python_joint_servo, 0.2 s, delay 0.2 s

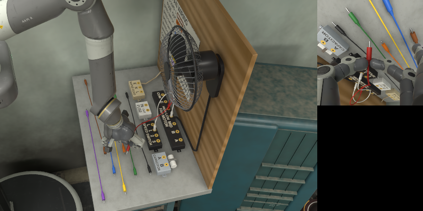R joints 18 55 -10 122 116 27 75, 503 -162 87, 32 8 -94, -66 73 -17, 2, tips 0 -16 159, 30 95 177, 0 10 162, -30 94 176. Torso joints 958. Base. Camera 222 -960 1211, 30 61 -73, 93 -37 7
arm.servo_j([0.311, 0.958, -0.171, 2.137, 2.031, 0.465, 1.300])
arm.gripper.move(0.002)
arm.move_thumb(0.000, -0.016, 0.159)
arm.move_index(0.030, 0.095, 0.177)
arm.move_middle(0.000, 0.010, 0.162)
arm.move_ring(-0.030, 0.094, 0.176)
torso.move(0.958)
base.move(0.000, 0.000, 0.000)

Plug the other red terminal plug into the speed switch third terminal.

arm.servo_j([0.528, 0.989, -0.094, 2.104, 1.786, 0.883, 1.149])
arm.gripper.move(0.000)
arm.move_thumb(0.000, -0.001, 0.149)
arm.move_index(0.030, 0.094, 0.177)
arm.move_middle(0.000, -0.015, 0.144)
